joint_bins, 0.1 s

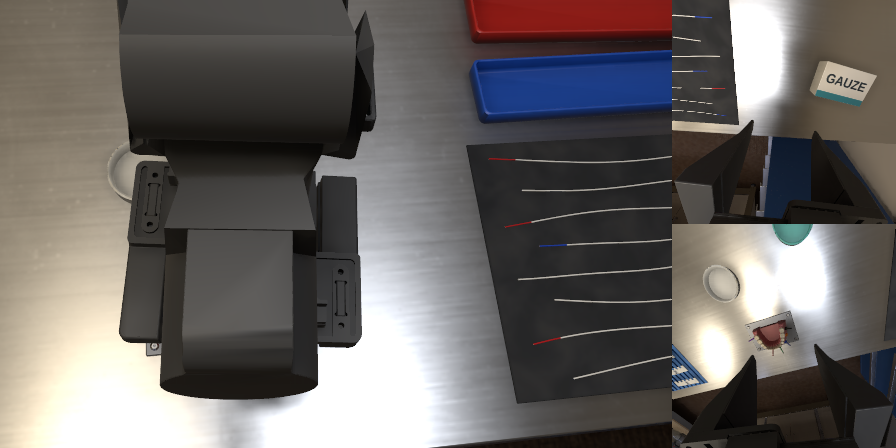R joints 1 23 75 79 91 1, 400 -296 127, 4 -1 -100, 1 100 -1, 75. L joints 1 26 74 81 91 1, 399 296 115, -2 2 -100, 1 100 2, 75. Camera 566 -287 564, -36 10 -93, 1 99 11

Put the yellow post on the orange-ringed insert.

128 128 128 128 128 128 218 128 128 128 128 128 128 255
